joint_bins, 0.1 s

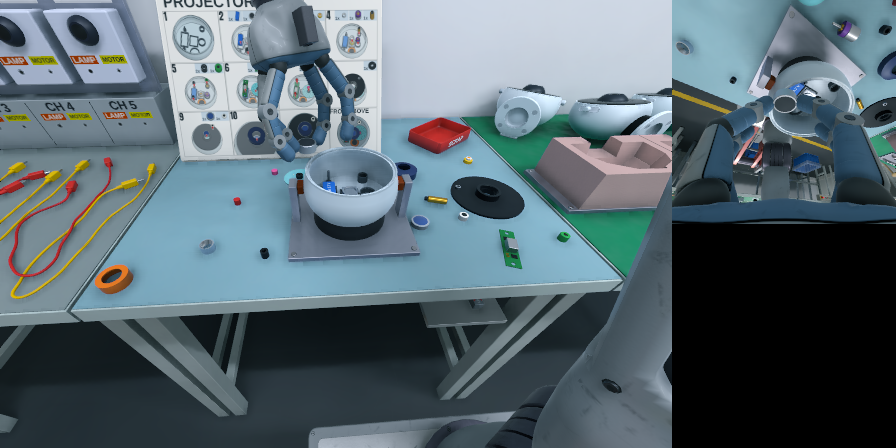R joints -29 10 92 -1 95 85, 668 195 904, -26 -17 -95, 56 -83 0, 23, tips 19 -18 147, 18 21 148, -18 46 147, -18 -46 147. Torso joints 95. Base. Head -4 43. Camera 317 184 1071, 73 -5 -68, -7 -100 0

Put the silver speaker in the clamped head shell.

135 121 137 132 126 143 18 128 128 128 128 128 128 128 128 128 128 128 128 128 128 128 128 128 128
